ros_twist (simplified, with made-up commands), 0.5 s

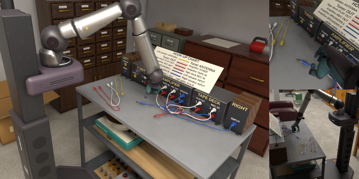R 528 -159 65, -10 24 -97, 92 39 0, 13, tips 17 27 106, 18 67 108, 7 43 74, -10 40 66, -22 39 59. Base. Camera -349 -902 697, 64 62 -46, 72 -69 6

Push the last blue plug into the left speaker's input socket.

twist: {linear: {x: -0.011, y: 0.024, z: -0.119}, angular: {x: 0.00, y: 0.00, z: 0.00}}
gripper: {position: 0.013}
thumb: {thumb_x: 0.000, thumb_y: 0.000, thumb_z: 0.000}
index: {index_x: 0.000, index_y: 0.000, index_z: 0.000}
middle: {middle_x: 0.000, middle_y: 0.000, middle_z: 0.000}
ring: {ring_x: 0.000, ring_y: 0.000, ring_z: 0.000}
little: {little_x: 0.000, little_y: 0.000, little_z: 0.000}
cmd_vel: {linear: {x: 0.000, y: 0.000}, angular: {z: 0.000}}
